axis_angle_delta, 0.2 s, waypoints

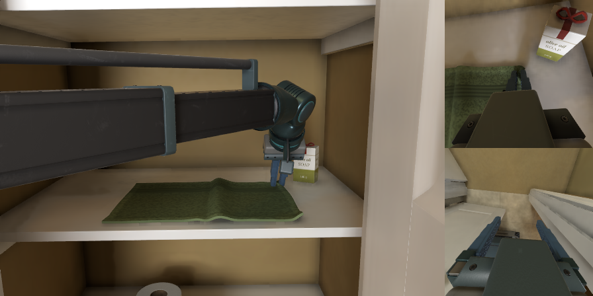R 793 -169 785, 0 0 -100, 0 -100 0, 80. L 558 932 837, 0 62 -78, 100 -2 -1, 8. Camera 432 131 1065, 0 98 -18, 100 0 -1

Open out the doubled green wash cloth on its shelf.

right position: 0.0 0.0 -0.1
left position: -0.6 0.0 -0.1; rotation: 0.47 -0.78 0.42 0.6; gripper: 0.1
